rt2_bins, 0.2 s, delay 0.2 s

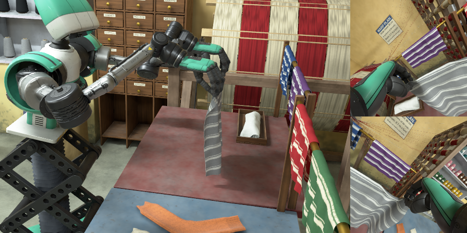R 631 -209 1139, 42 -5 -91, 90 -12 42, 0, tips 14 43 122, 21 56 125, 4 56 125, -13 52 122, -28 54 109. L 649 0 1137, 41 2 -91, -91 -1 -41, 0, tips 15 -42 122, 21 -56 125, 4 -57 124, -12 -52 122, -28 -54 109. Base. Camera 622 -1320 1513, -9 92 -39, 99 11 3

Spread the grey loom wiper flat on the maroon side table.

0 138 140 128 128 129 129 255 128 128 128 128 128 128 128 128 128 128 128 128 128 128 128 137 140 128 128 128 130 254 128 128 128 128 128 128 128 128 128 128 128 128 128 128 128 119 121 126
